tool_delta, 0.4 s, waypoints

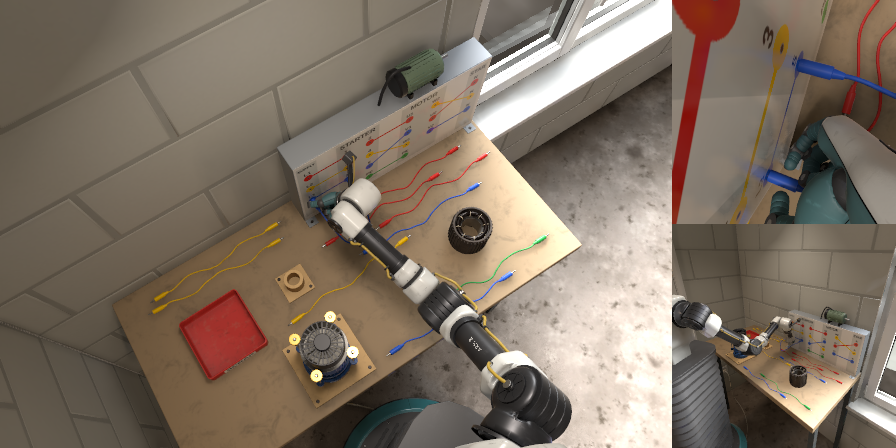R -122 1318 612, -89 46 5, 45 82 36, 12, tips 17 28 106, 17 66 108, 6 43 69, -10 41 60, -22 40 55. Base. Camera 1418, -4 92 39, 100 5 0

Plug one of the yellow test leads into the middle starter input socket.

R496500489500500500499t501501500i500500500m500500505r500500503l500500501 B500500500
